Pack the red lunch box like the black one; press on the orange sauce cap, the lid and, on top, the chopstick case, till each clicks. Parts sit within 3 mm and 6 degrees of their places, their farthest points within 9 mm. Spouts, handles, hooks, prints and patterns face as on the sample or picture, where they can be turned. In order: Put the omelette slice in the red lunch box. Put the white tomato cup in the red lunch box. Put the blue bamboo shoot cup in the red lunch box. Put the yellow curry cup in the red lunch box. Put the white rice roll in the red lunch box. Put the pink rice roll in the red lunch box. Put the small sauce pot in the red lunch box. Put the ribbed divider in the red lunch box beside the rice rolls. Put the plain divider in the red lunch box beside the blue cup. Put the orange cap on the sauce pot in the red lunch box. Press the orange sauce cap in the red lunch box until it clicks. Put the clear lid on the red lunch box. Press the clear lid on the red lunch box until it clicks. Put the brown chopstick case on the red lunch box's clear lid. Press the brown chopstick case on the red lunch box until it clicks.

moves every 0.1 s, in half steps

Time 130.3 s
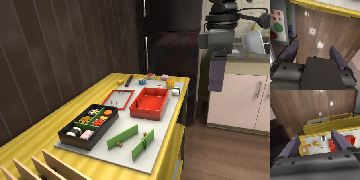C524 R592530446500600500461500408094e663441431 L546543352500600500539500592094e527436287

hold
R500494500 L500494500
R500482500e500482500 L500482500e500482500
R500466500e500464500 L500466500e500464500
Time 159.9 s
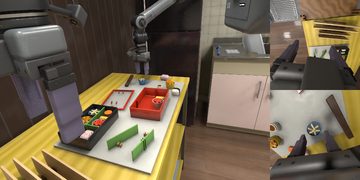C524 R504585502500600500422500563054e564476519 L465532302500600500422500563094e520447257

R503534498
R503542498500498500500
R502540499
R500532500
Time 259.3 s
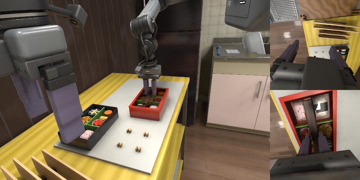C524 R509584427500600500407500536024e529485491 L465532302500600500422500563094e520446257

R500494500
hold
hold
R500500500500500500484
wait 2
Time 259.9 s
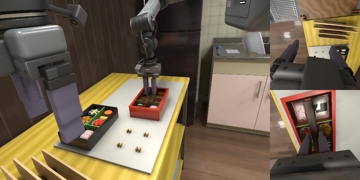C524 R509583427500600500407500536024e528485491 L465532302500600500422500563094e520446257

hold
hold
hold
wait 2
R500506500
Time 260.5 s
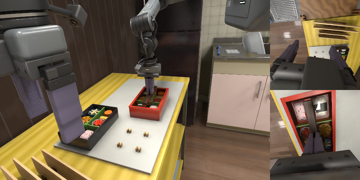C524 R509583427500600500407500536006e529485491 L465532302500600500422500563094e520446257

R500510500
hold
hold
R500508500
R500514500
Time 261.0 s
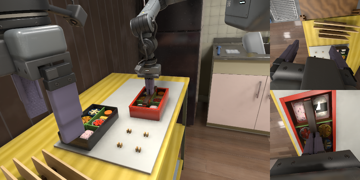C524 R509584427500600500407500536006e529485491 L465532302500600500422500563094e520446257

R502518499
R502520499
R502522499
hold
hold
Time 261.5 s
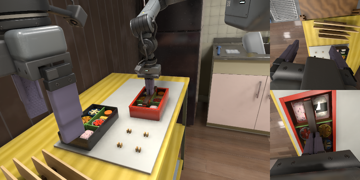C524 R509584427500600500407500536006e529486491 L464532302500600500422500563094e520446257

R502496499500500500540
R502466499500500500540e499466505
R500432500500500500540e493428500
R501416502500500500540e498420501 Le500500500
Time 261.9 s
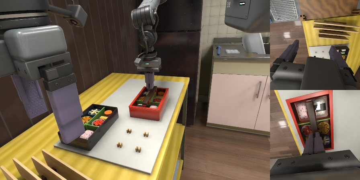C524 R509574427500600500407500536006e528478492 L465532302500600500422500563094e520447257

R514416496500500500540e504418502
R525422492500500500540e505424497
R533442493500500500540e507436496
R534460492500500500540e506448494
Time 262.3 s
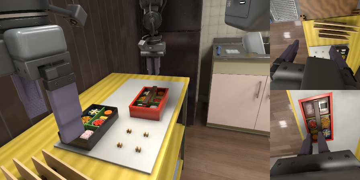C524 R514560426499600500407499536020e529462492 L465532302500600500422500563094e520446257

R530476492499500498540e504468495
R522486494499500498540
R512494497502500499540
R502498499500500500540
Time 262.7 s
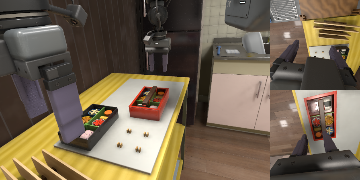C524 R519557425500600500407500536048e530457491 L465532302500600500422500563094e520446257

R500500500500500500540
R500502500500500500538
hold
R500500500
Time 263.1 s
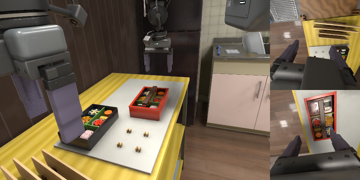C524 R519557425500600500407500536092e530457491 L465532302500600500422500563094e520446257

hold
hold
hold
hold
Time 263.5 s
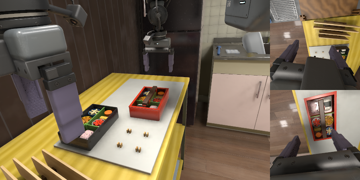C524 R519557425500600500407500536094e530457491 L465532302500600500422500563094e520446257

hold
hold
hold
hold
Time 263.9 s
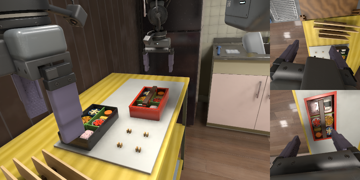C524 R519557425500600500407500536094e530457491 L465532302500600500422500563094e520446257

done
